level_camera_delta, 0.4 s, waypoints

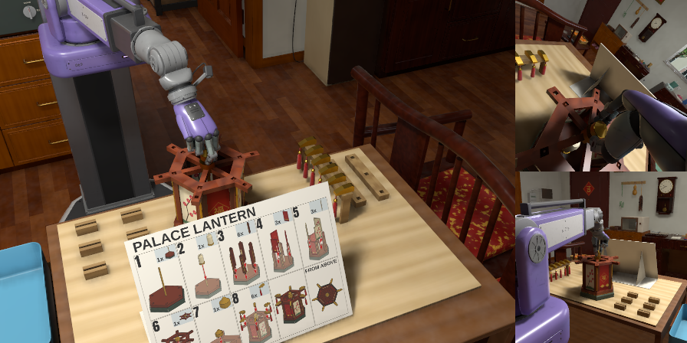R -122 769 993, 1 100 2, 56 1 -83, 23, tips 14 28 121, 24 65 123, 6 66 123, -8 29 69, -17 30 59. Base. Camera 1803, 0 64 77, 100 1 0

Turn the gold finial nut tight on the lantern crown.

R501500499498606501485t502510497i499494499m500494498r500499496l501501498 B500500500
